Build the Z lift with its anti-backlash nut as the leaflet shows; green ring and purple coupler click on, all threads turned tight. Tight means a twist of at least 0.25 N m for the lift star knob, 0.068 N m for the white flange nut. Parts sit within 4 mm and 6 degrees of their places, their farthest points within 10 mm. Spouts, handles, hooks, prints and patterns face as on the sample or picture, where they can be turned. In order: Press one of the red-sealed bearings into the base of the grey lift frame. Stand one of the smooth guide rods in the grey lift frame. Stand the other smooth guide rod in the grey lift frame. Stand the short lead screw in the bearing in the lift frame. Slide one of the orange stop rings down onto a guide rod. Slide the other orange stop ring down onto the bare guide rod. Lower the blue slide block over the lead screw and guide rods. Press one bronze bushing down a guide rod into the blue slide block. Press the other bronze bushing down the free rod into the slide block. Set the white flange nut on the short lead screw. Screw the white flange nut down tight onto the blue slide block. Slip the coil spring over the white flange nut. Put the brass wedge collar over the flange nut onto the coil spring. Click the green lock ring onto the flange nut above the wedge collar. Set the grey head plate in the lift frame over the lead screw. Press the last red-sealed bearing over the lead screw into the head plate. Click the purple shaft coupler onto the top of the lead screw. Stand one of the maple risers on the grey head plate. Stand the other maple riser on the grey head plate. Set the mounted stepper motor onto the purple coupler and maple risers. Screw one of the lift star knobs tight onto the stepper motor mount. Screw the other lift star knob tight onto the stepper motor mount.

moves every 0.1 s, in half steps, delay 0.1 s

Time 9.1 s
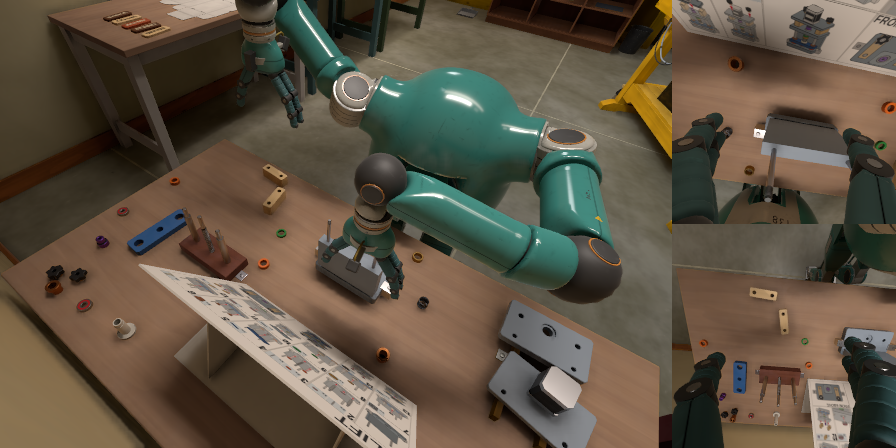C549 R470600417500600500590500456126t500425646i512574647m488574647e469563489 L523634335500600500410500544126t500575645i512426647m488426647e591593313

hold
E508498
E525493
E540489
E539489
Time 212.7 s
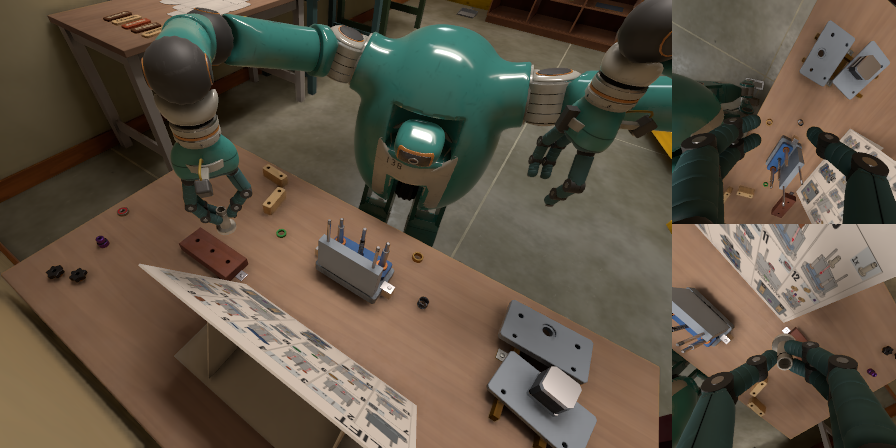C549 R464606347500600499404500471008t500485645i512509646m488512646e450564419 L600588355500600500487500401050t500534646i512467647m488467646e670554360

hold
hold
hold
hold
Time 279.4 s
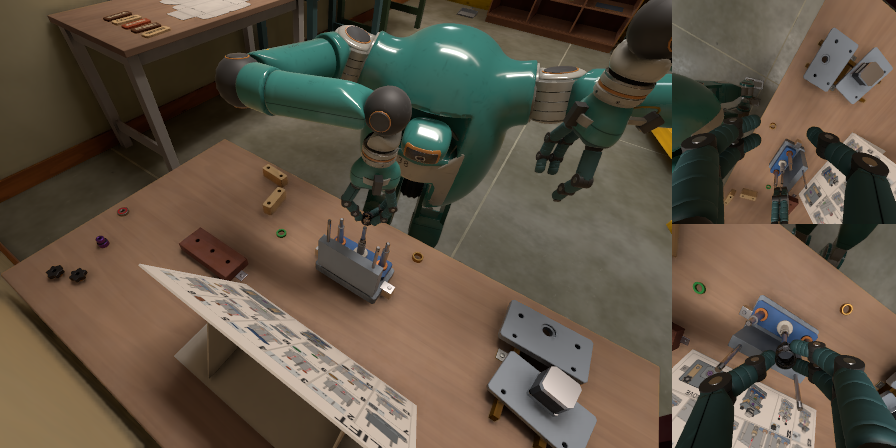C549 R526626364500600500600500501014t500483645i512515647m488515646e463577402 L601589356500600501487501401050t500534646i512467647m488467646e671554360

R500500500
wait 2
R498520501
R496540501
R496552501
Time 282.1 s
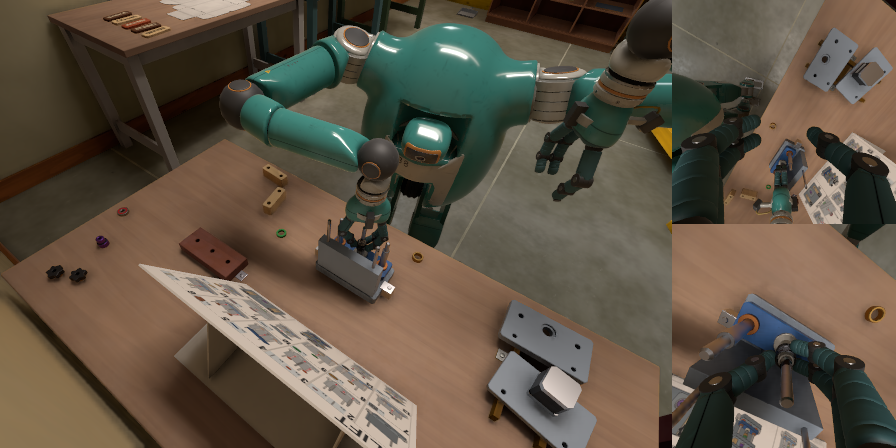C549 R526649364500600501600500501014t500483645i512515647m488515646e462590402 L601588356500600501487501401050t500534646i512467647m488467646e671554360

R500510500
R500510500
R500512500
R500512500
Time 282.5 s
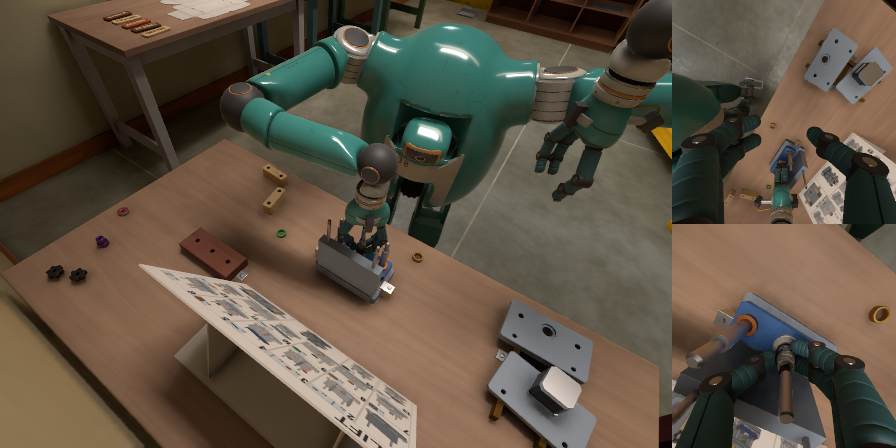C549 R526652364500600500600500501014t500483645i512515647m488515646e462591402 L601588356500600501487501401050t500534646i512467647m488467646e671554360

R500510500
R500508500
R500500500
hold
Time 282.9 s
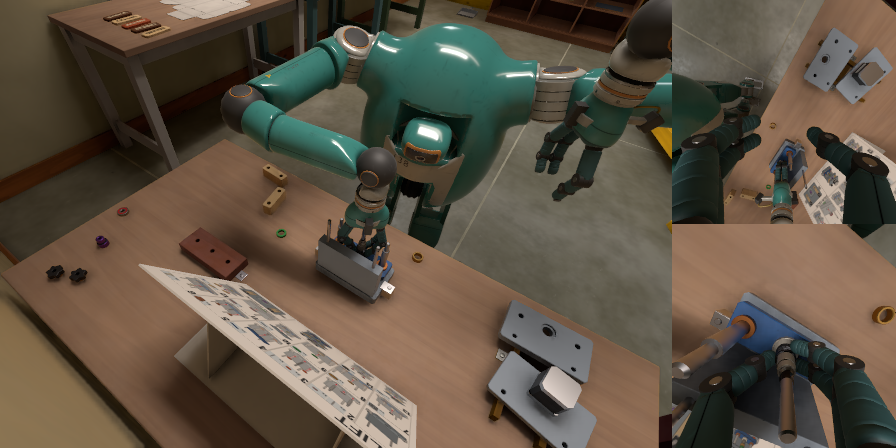C549 R526653364500600500600500501014t500483645i512515646m488515646e462592403 L601588356500600501487501401050t500534646i512467647m488467646e671554360

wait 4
Rm500495499
Rt500503498i500497499m500498499
Rt500499500i500501500m500501500
Rt500498500i500502500m500502500
Rt500497500i500503500m500503500
Rt500497500i500503500m500503500
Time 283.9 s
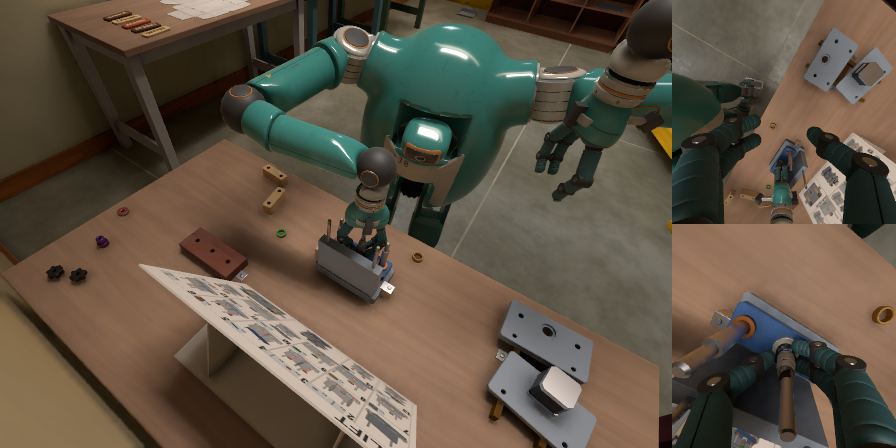C549 R526653364500600500600500501019t500481645i512517647m488517646e462592402 L601588356500600501487501401050t500534646i512467647m488467646e671554360

hold
Ri500502500
hold
Ri500501500
Ri500501500
Rm500501500
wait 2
R500482500
R501458502
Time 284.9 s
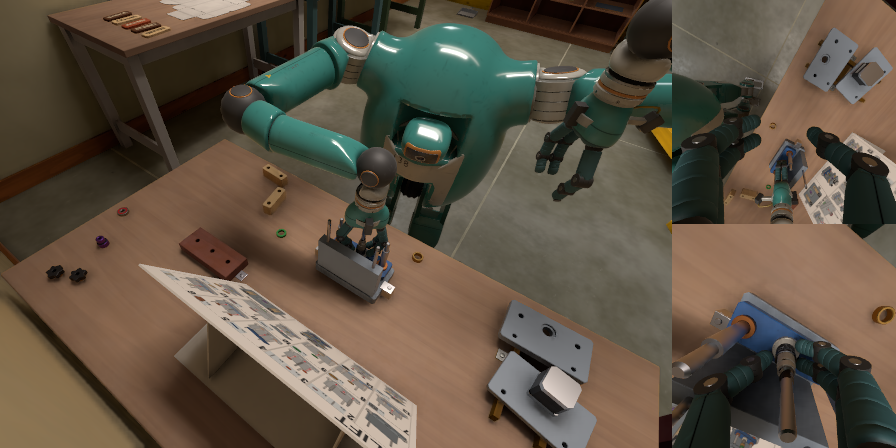C549 R526653364500600501600500501024t500479645i512520647m488520646e462592402 L601589356500600501487501401050t500534646i512467647m488467646e671554360

R501432502
R500412500t500498500i500502500m500502500
R507404502500496500500t500492500i500508500m500507500
R519408506500492500500m500507500
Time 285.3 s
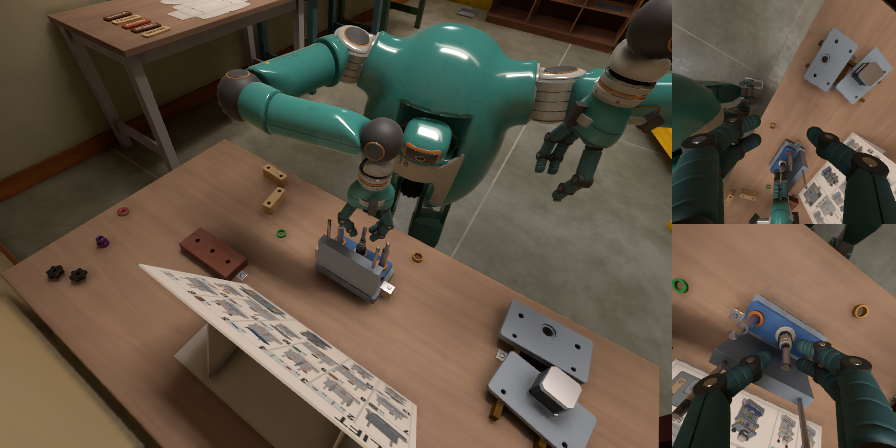C549 R527634364500600500600500502029t500477645i512522647m488522646e462582402 L601588356500600501487501401050t500534646i512467647m488467646e671554360

R543452507500488500500
R570512510500486500500
R581552513500484500500
R580566513500484500500
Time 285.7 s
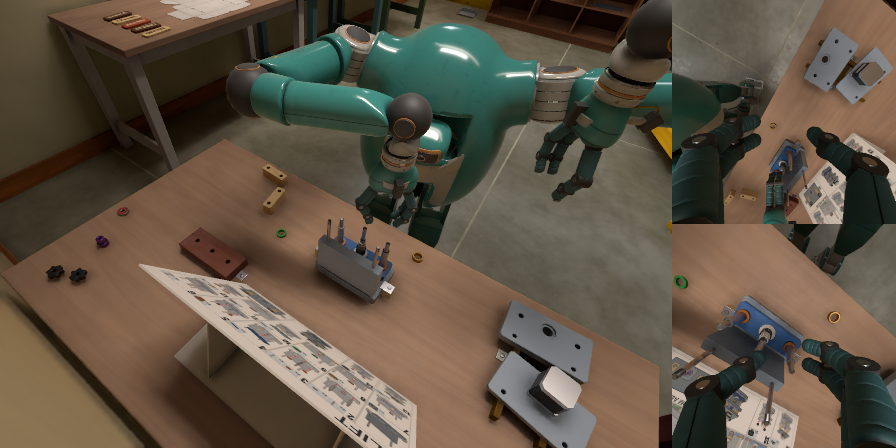C549 R540633366500600500599500512039t500471645i512528647m488527646e471581395 L601589356500600501487501401050t500534646i512467647m488467646e671554360

R577570512500484500500
R575570513500482500500
R573570513500484500500
R568570511499484498500
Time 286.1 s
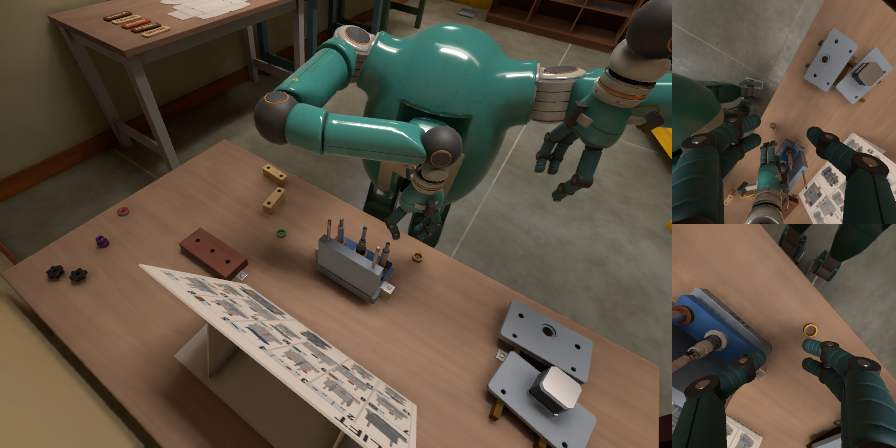C549 R555646369499600500597501524040t500471645i512528647m488528646e481587389 L601588356500600501487501401050t500534646i512467647m488467646e671554360

R552564508499486498500
R529554504499490498500
R513534501500494500500
R504514500
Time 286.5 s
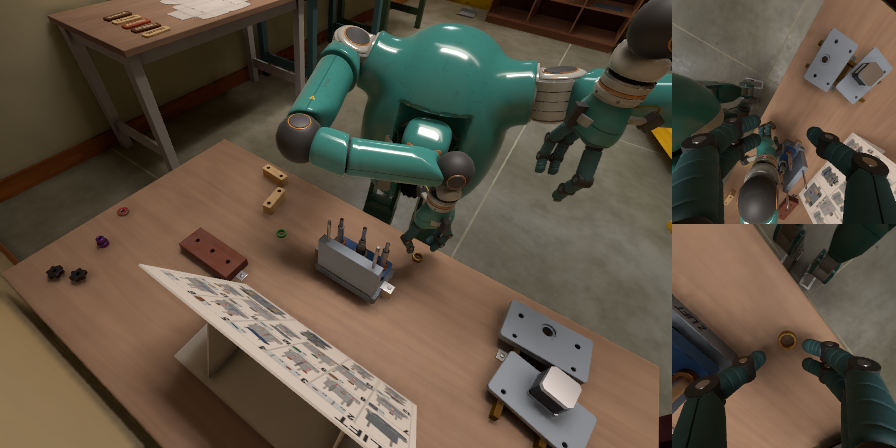C549 R565659371500600500595500532040t500471645i512528647m488528646e491596386 L601588356500600501487501401050t500534646i512467647m488467646e671554360

hold
hold
R499516503
R499534503499500498500
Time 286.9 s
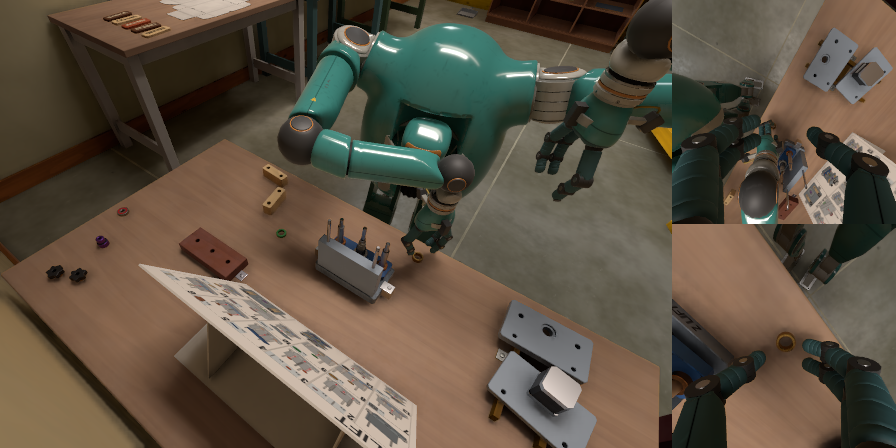C549 R565660371500600500594500533040t500471645i512528647m488528646e492597386 L601588356500600501487501401050t500534646i512467647m488467646e671554360

R499538503
R498532501
R500518500
R500506500
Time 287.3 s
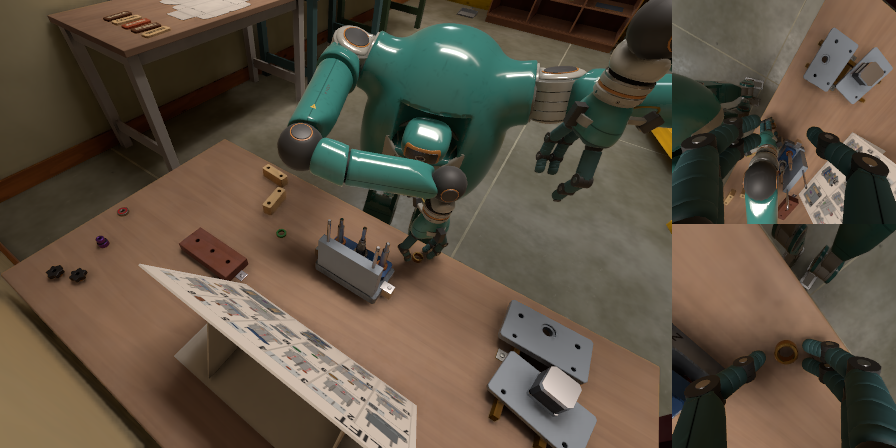C549 R565668371501600500594500533040t500471645i512528647m488528646e491602387 L601589356500600501487501401050t500534646i512467647m488467646e671554360

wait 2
R498502501
R498506501
R500510500
R502510499
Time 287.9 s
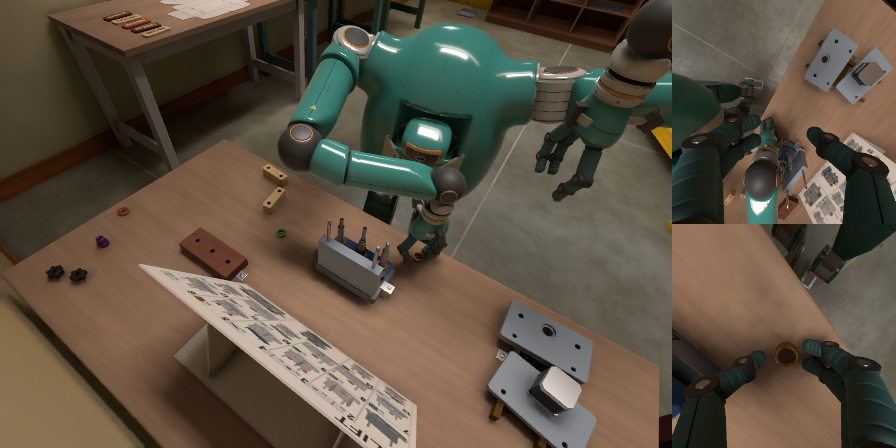C549 R565669371501600500594500533039t500471645i512528647m488528646e491602387 L601588356500600501487501401050t500534646i512467647m488467646e671554360

R500500500
hold
hold
hold
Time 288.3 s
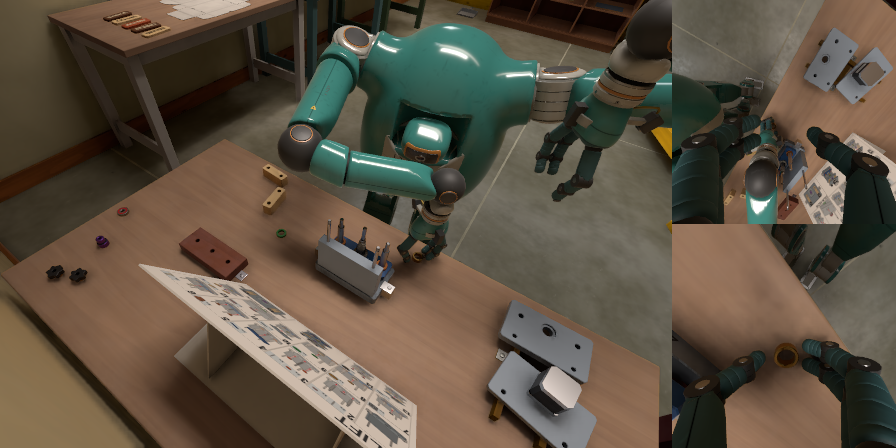C549 R565669371501600500594499533039t500471645i512528646m488527646e491602387 L601589356500600501487501401050t500534646i512467647m488467646e671554360

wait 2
Rt500505500i500495500m500496500
R500500500
Rm500496500
Rt500504500i500495500m500496500
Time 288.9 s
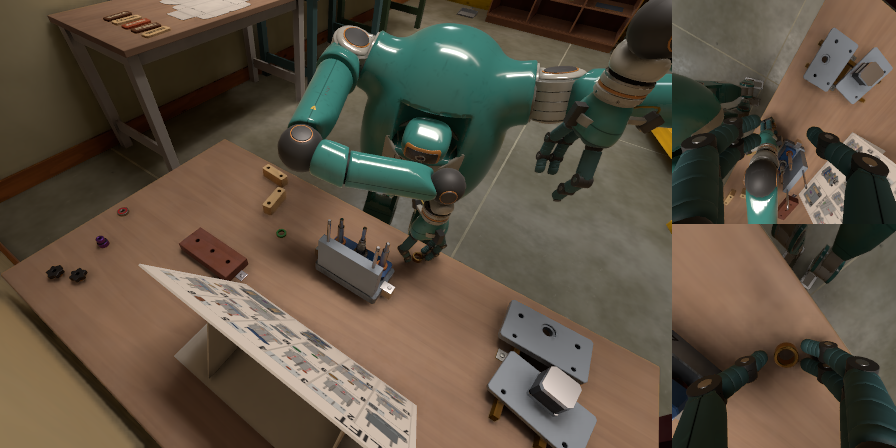C549 R565669371501600500594499533034t500474645i512525647m488525646e491602387 L601588356500600501487501401050t500534646i512467647m488467646e671554360

Rt500504500i500495500m500496500
Rt500504500i500495500m500496500
Rt500504500i500495500m500496500
Rt500504500i500495500m500496500
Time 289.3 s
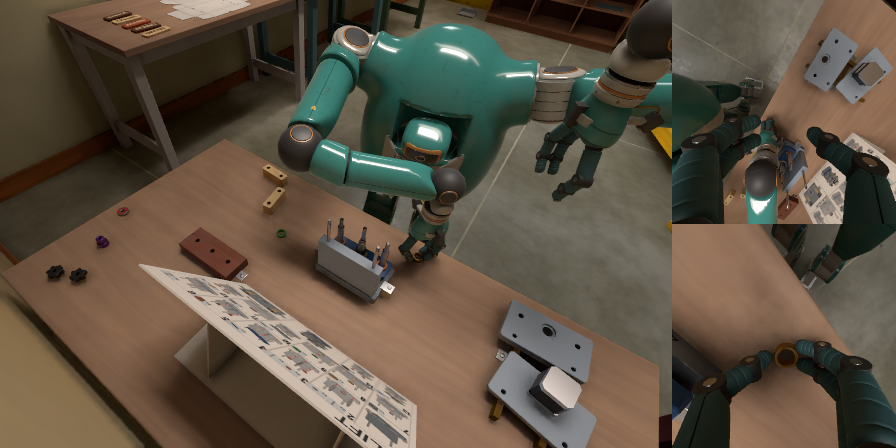C549 R565669371501600500594500533023t500479645i512519647m488520646e491602387 L601588356500600501487501401050t500534646i512467647m488467646e671554360

Rt500502500i500495500m500496500
R500502500i500499500m500499500
Rt500505498i500497498m500497499
R500504500t500507497i500496498m500496498
R500504500
Ri500495499m500495499
R498504501
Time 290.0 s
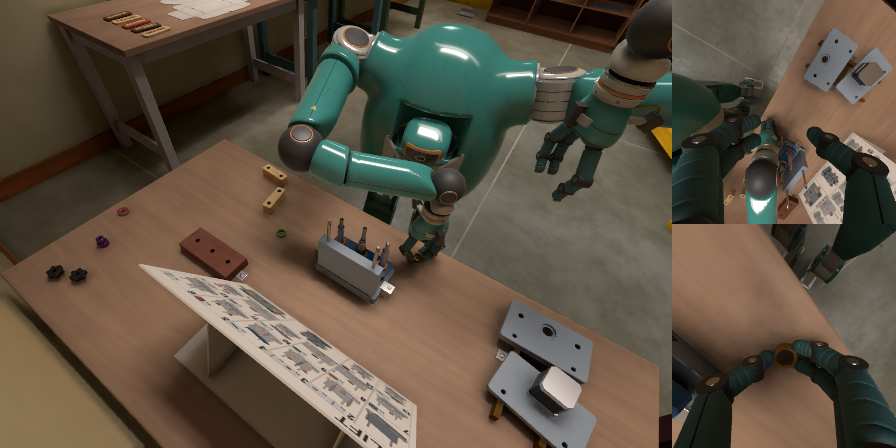C549 R565669371501600500594499533019t500481645i512517646m488518646e491602387 L601588356500600501487501401050t500534646i512467647m488467646e671554360

hold
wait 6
R500488500
R498472501
R493450498500504500500
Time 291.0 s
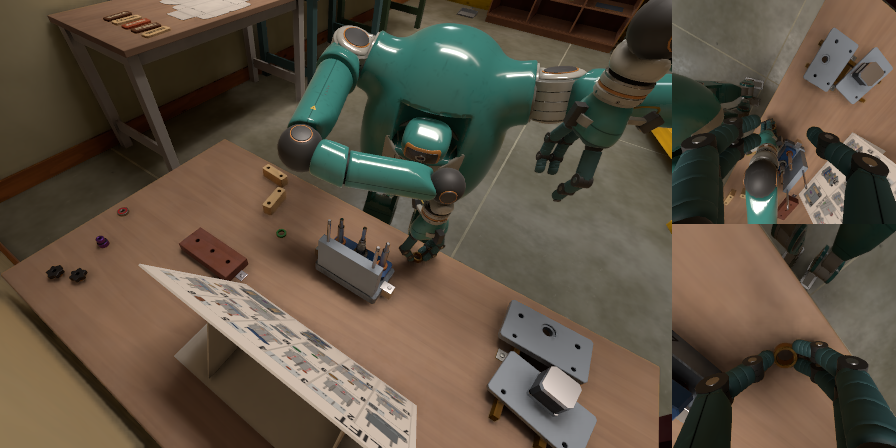C549 R565667371501600500594499533019t500481645i512517647m488518647e491601386 L601589356500600501487501401050t500534646i512467647m488467646e671554360

R483432495500510500500
R466420494501514502500
R448418492501514502500
R434422488500514500500
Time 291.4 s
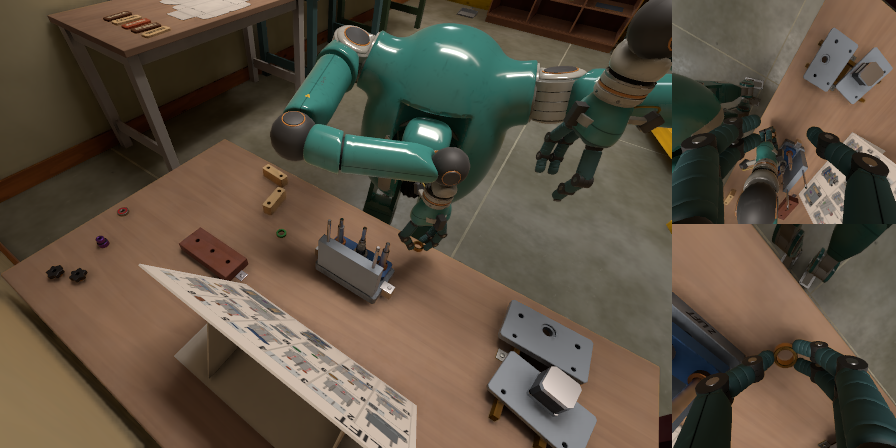C549 R559652370500600500597500525019t500481645i512517647m488518647e484591388 L601588356500600501487501401050t500534646i512467647m488467646e671554360

R427430487500514500500
R424432485500514500500
R424432483501514502500
R424436483501514502500
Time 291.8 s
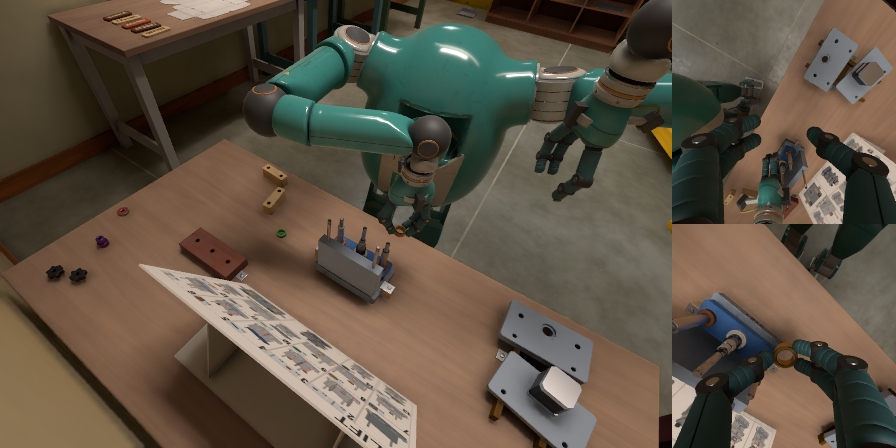C549 R543636367500600499599500515019t500481645i512517647m488518647e471582395 L601588356500600501487501401050t500534646i512467647m488467646e671554360

R426442485500514500500
R438468489500512500500
R457496493500508500500
R479508495
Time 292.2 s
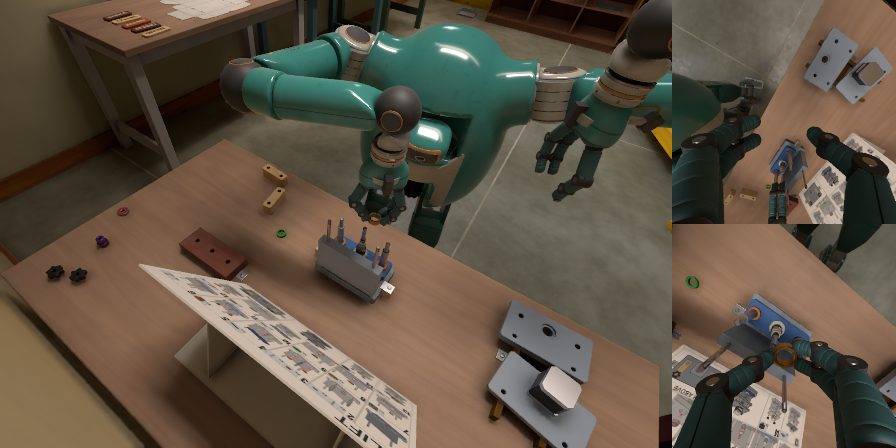C549 R529626364500600499600500506019t500481645i512517647m488518647e464578401 L601588356500600501487501401050t500534646i512467647m488467646e671554360

hold
R500500500501500502500
hold
hold
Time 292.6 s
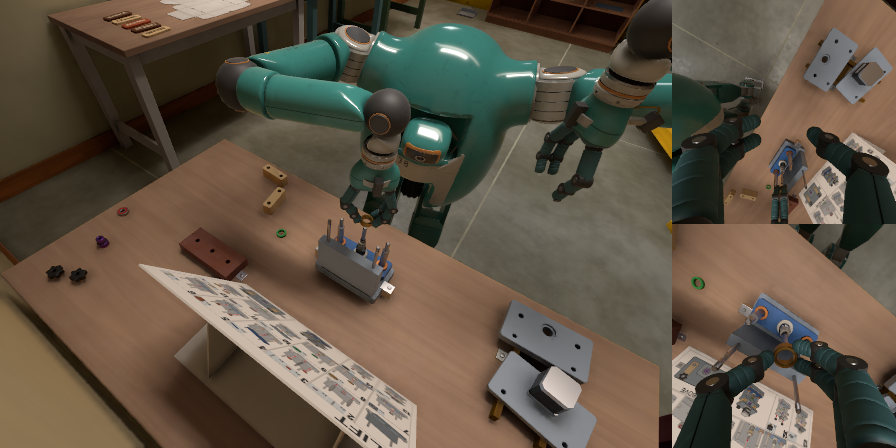C549 R526627364500600500600500505019t500481645i512517647m488518647e463579402 L601588356500600501487501401050t500534646i512467647m488467646e671554360

hold
R502520499
R501542497
R499554498
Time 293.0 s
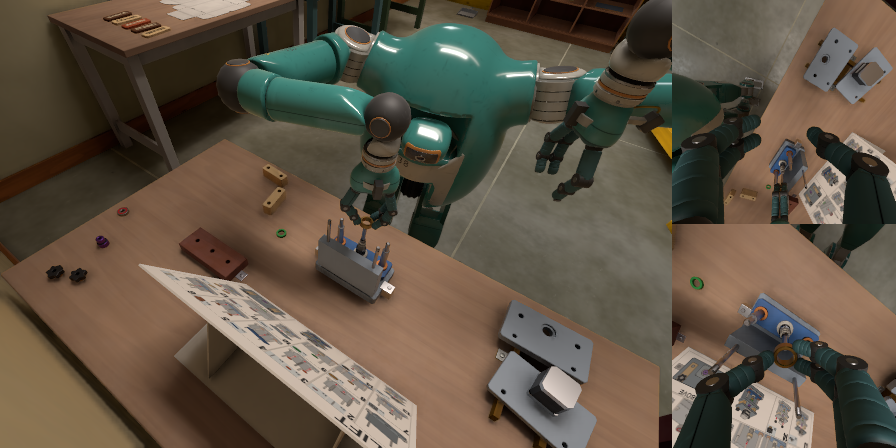C549 R526632363499600500600501504019t500481645i512517647m488518647e463581402 L601588356500600501487501401050t500534646i512467647m488467646e671554360

R500554500
R500550500
R500542500
R500524500
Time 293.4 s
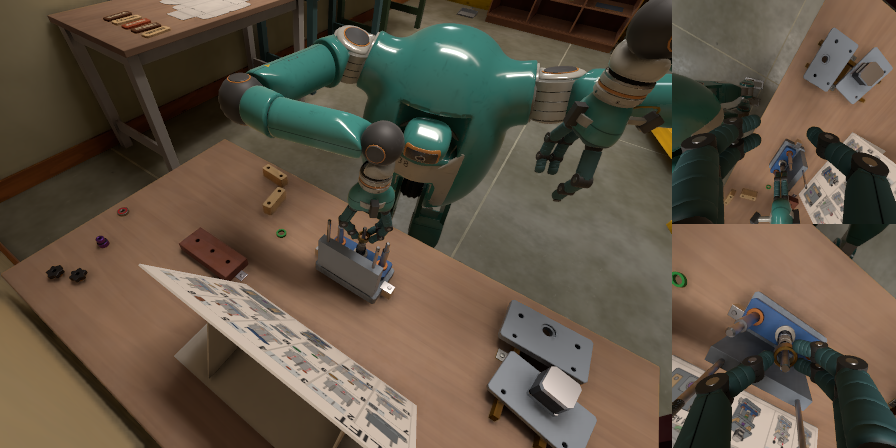C549 R526643363499600500600501505019t500481645i512517647m488518647e462587402 L601588356500600501487501401050t500534646i512467647m488467646e671554360

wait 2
R500500500
R500504500
R500508500
R500510500
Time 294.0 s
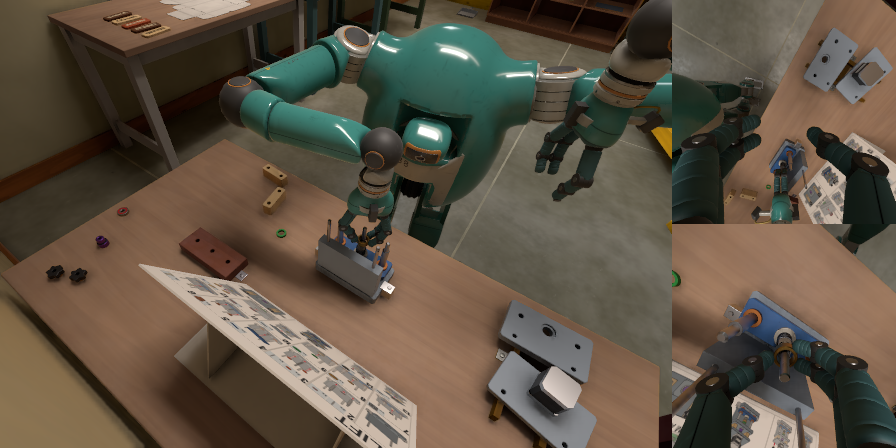C549 R526644363499600500600501505019t500481645i512517647m488518647e462588402 L601588356500600501487501401050t500534646i512467647m488467646e671554360

R500510500
R500510500
R500510500
R500510500
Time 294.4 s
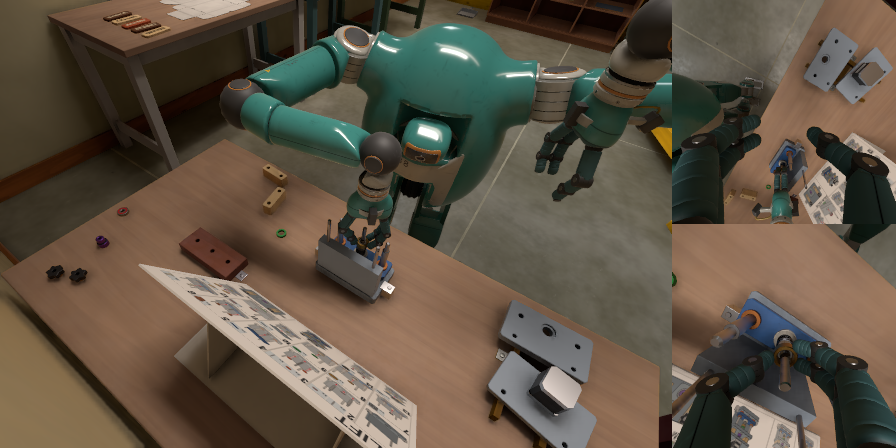C549 R526646364499600500600501505019t500481645i512517647m488518647e462589402 L601588356500600501487501401050t500534646i512467647m488467646e671554360

R499512498
R499510498t500505499i500494498m500494498
R500510500
R500510500
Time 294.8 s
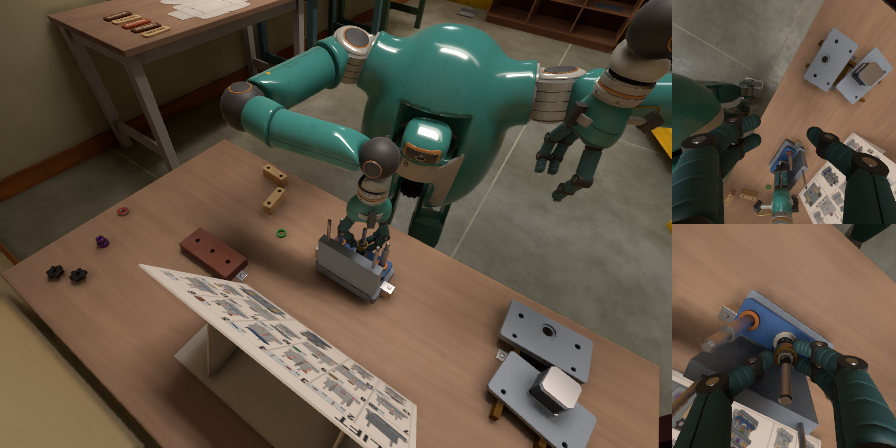C549 R526649363499600500600501505019t500481645i512517647m488518647e462591402 L601589356500600501487501401050t500534646i512467647m488467646e671554360

R500510500
R500500500
hold
Ri500496499m500496498
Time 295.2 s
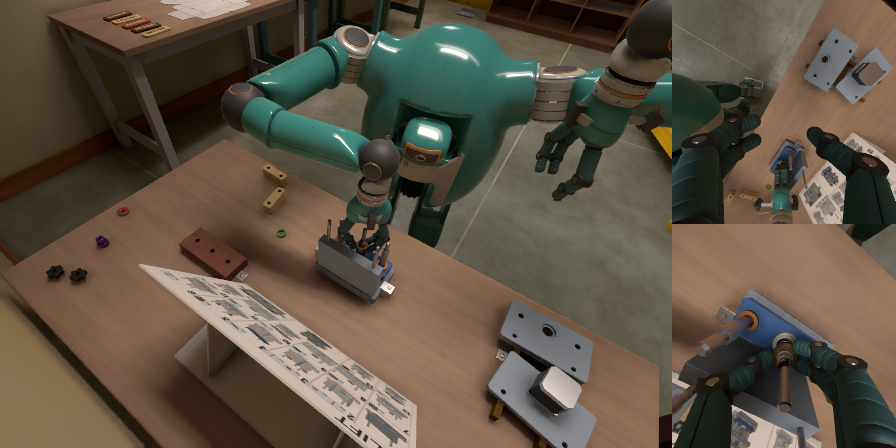C549 R526649363499600500600501505019t500480645i512516646m488517646e462591402 L601589356500600501487501401050t500534646i512467647m488467646e671554360

hold
hold
hold
Rt500505499i500497499m500497499
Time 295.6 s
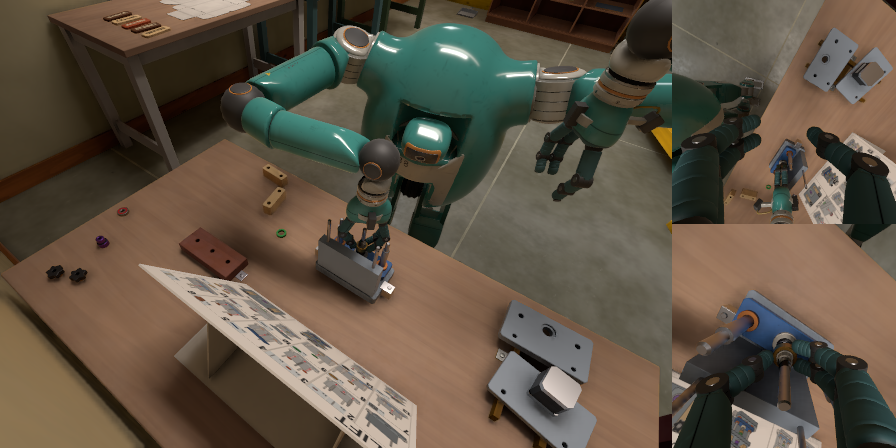C549 R526649363499600500600501505021t500479646i512517646m488518646e462591402 L601588356500600501487501401050t500534646i512467647m488467646e671554360

Rt500501500i500499500m500499500
Rt500499500i500501500m500501500
Rt500498500i500502500m500502500
Rt500496500i500504500m500504500
Ri500503500m500503500
Rt500498500i500503500
Ri500502500
Ri500502500m500501500
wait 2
R500478500
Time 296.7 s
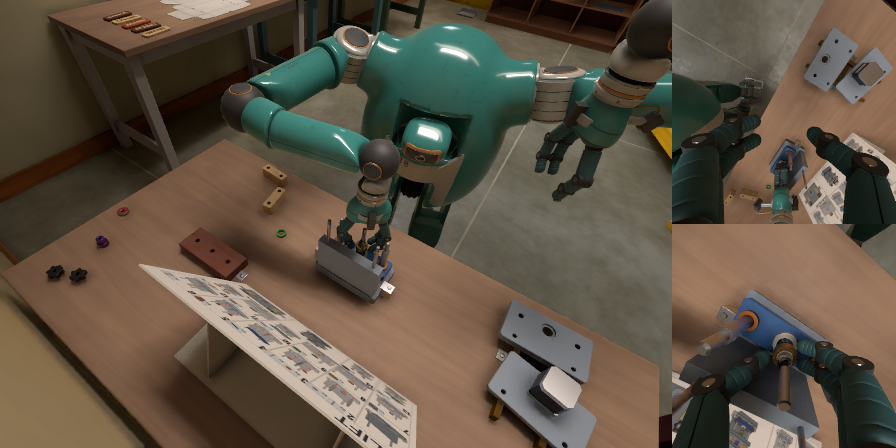C549 R526649363499600500600501505029t500476646i512522646m488522646e462591402 L601588356500600501487501401050t500534646i512467647m488467646e671554360

R500452500
R500428500
R501414502500502500500
R501408502500506500500
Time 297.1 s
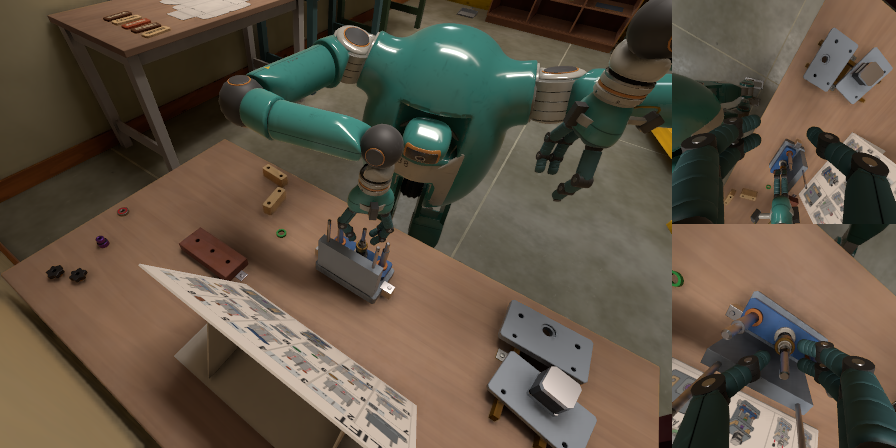C549 R526637363499600499600501504029t500476646i512522646m488522646e462583402 L601588356500600501487501401050t500534646i512467647m488467646e671554360

R496414501502508499500e502438506
R482442509502508499500e488442519
R469474516500506500500e476468528
R477494513500504500500
